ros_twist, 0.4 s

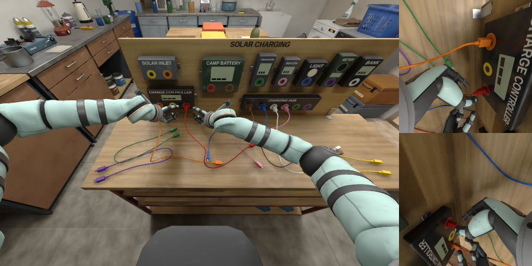R 609 25 104, 72 69 8, 11 0 -99, 10, tips 16 24 104, 13 57 105, 5 38 55. L 603 102 114, 71 -70 -13, 0 -18 98, 15, tips 13 -19 104, 13 -58 105, 5 -36 61. Base. Head 0 42. Camera 144 1 504, 64 0 -76, 0 -100 0

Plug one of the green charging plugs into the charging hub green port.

right_twist: {linear: {x: -0.103, y: -0.169, z: 0.119}, angular: {x: -0.32, y: 0.05, z: -0.01}}
right_gripper: {position: 0.011}
right_thumb: {thumb_x: -0.002, thumb_y: 0.001, thumb_z: 0.000}
right_index: {index_x: -0.001, index_y: -0.004, index_z: 0.001}
right_middle: {middle_x: 0.000, middle_y: 0.001, middle_z: 0.006}
left_twist: {linear: {x: -0.092, y: 0.076, z: 0.034}, angular: {x: 0.64, y: -0.15, z: -0.28}}
left_gripper: {position: 0.013}
left_thumb: {thumb_x: 0.000, thumb_y: 0.000, thumb_z: 0.000}
left_index: {index_x: 0.000, index_y: 0.000, index_z: 0.000}
left_middle: {middle_x: 0.000, middle_y: 0.000, middle_z: 0.000}
cmd_vel: {linear: {x: -0.001, y: 0.000}, angular: {z: 0.001}}
head: {pan: 0.00, tilt: 0.00}
